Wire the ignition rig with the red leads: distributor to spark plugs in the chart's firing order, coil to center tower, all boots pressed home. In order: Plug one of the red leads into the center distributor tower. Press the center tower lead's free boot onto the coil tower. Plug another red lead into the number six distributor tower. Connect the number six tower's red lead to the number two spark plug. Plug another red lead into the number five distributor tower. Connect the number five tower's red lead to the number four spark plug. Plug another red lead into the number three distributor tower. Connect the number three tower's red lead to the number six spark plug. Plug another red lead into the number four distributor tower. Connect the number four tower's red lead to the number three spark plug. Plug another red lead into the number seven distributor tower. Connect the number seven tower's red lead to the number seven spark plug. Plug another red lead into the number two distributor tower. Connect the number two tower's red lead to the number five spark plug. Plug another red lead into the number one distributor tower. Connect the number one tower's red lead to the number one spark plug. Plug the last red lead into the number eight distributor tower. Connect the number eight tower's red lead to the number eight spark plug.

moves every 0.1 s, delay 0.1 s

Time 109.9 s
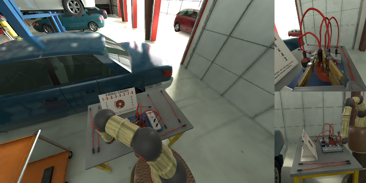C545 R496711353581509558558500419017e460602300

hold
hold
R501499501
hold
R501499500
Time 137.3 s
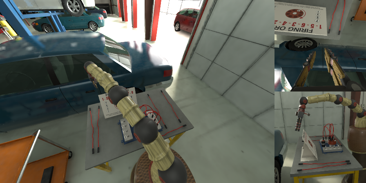C545 R396660430487596527410501456036e474591330

B500505500
B502515500
B503529500
B504541500
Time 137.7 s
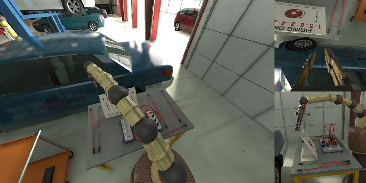C545 R395659430487595527410500456035e472592330

B505551501
B507557501
B507561501
B507562500
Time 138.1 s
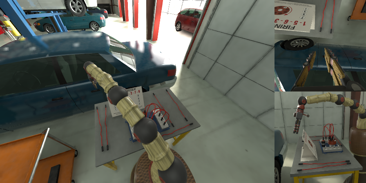C545 R396660430488596527410501456036e476592331

B506559500
B505553500
B504544501
B504532501
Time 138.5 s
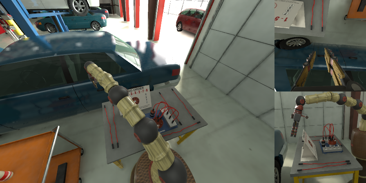C545 R397660430488596527410501456036e477591331

R505498498 B502519501
R506499499
hold
hold
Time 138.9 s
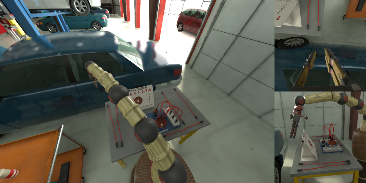C545 R398660431488596527410501456036e476590330

R500499496
hold
R499500497
hold
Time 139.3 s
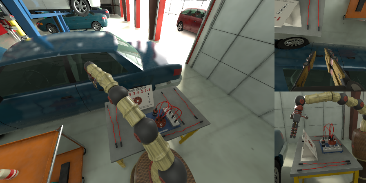C545 R396660430488596527410501456036e473591330

hold
R504497499
hold
R502499498
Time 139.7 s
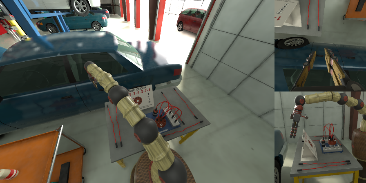C545 R397660430487596527410501456036e474591330

R502503497
R503509497
R505523498500501500500
R505535499
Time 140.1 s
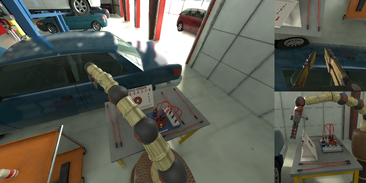C545 R397663430488596527410501456036e474591330

R505539499500501500500
R503534499
R504530498500501501500
R504528498
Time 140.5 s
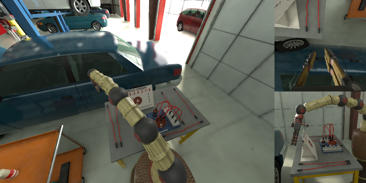C545 R397678430488596527410501457036e473594331

R505529498500501500500
R504529499500501500500
R503531499
R503530499501501501500
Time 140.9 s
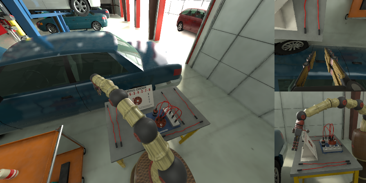C545 R398691430488596526409500459036e473599332

R504530499
R504528499500501500500
R504528499500501500500
R503530499
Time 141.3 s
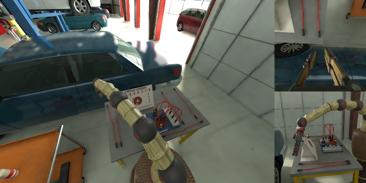C545 R399704430489596527408500460036e472604333

R504535498500501501500
R504538498
R504532499500501500500
R503520499501501500500
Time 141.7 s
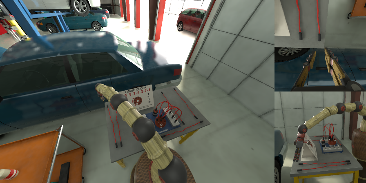C545 R400719430489596526408500461036e471612335

R502507499
hold
hold
hold
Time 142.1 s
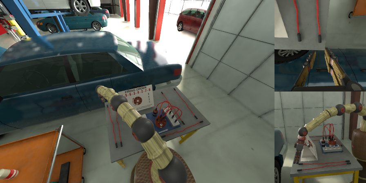C545 R400722430489596527408500462035e470616335

hold
hold
hold
R501497499
hold
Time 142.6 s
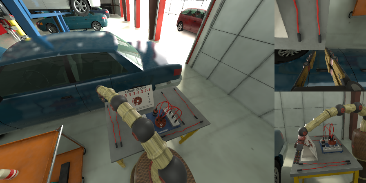C545 R400723430489596527408500462036e470616335

hold
hold
R503504496
R504511493
R507523487
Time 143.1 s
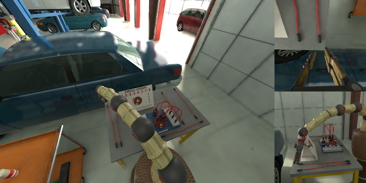C545 R400724430489596527408500462036e470616335

R508531484
R508535485
R506531489500500501500
R504525494
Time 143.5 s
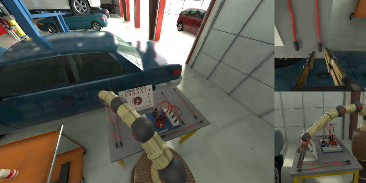C545 R402737425489596527408500462036e470619335

R504521496
R502513499
R502507499
hold
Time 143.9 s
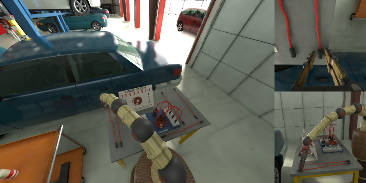C545 R403745424489596527407500462036e470624335

R502500499
hold
hold
R502499499
R502498499
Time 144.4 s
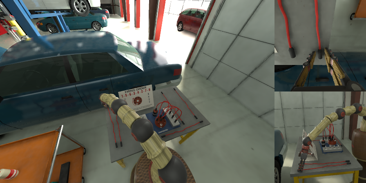C545 R402745424488596527407499462035e469625335

R502498499500500500465
hold
hold
hold
hold
